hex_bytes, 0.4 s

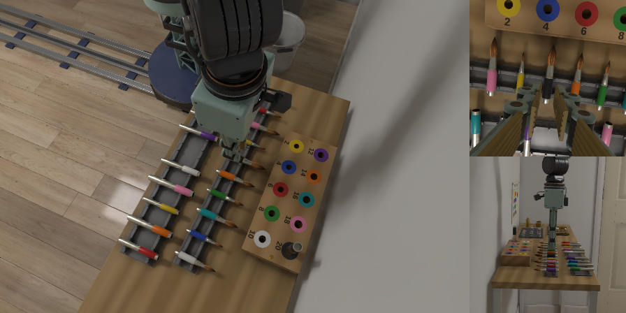R -2 550 257, 0 100 0, -41 0 -91, 21. Camera 1427, -1 92 39, 100 1 0

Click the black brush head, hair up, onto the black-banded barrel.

80E7FC8D98008007FFE22
